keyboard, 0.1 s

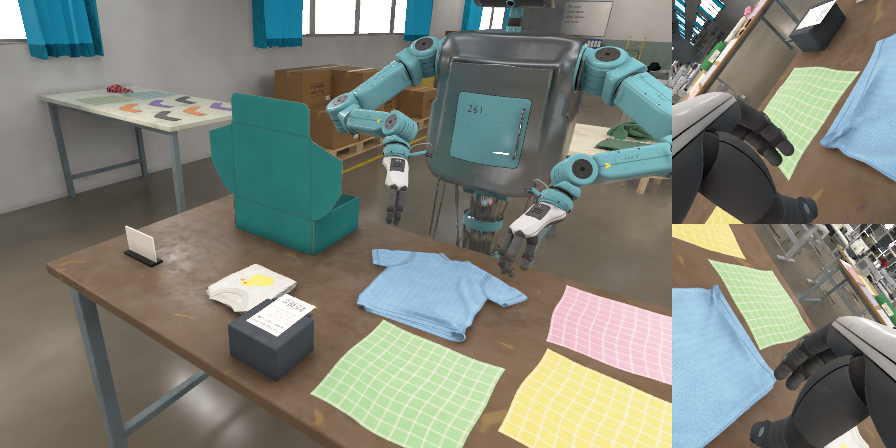R 156 434 1009, -5 100 -7, -15 -8 -99, 45, tips 15 17 124, 21 77 125, 4 77 125. L 383 454 809, -8 99 -12, 80 13 58, 45, tips 15 -17 124, 21 -76 125, 4 -77 125. Base. Camera 1395, 1 42 91, 100 -3 0

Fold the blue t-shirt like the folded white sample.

R> f10 L> d1 f11
